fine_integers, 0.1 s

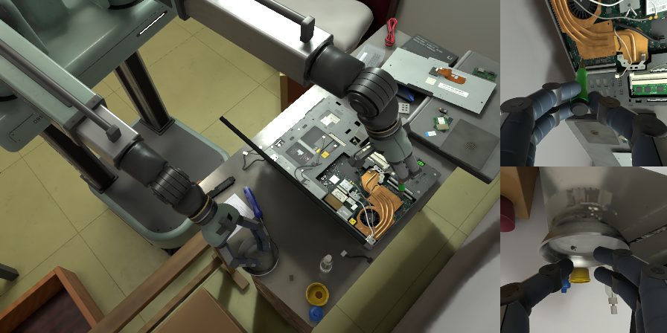R 681 -124 37, 70 10 -71, -15 99 -1, 20, tips 0 -19 146, 12 18 147, -12 18 147. L 831 172 134, 36 16 -92, -85 47 -25, 6, tips 0 11 145, 12 -11 146, -12 -13 146. Camera 864 -259 828, -36 32 -87, 78 62 -10
68081,-12402,3670,-1776,23475,633,1978,0,-1896,14568,1152,1781,14671,-1151,1802,14687,83130,17166,13408,-14409,23228,-734,635,0,1130,14547,1151,-1086,14575,-1151,-1344,14623

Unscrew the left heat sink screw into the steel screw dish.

68135,-12396,3623,-1776,23484,634,1973,0,-1909,14566,1152,1771,14668,-1151,1763,14686,82999,17137,13150,-14997,22703,-910,0,0,-398,13837,1151,-77,14184,-1151,-34,14121
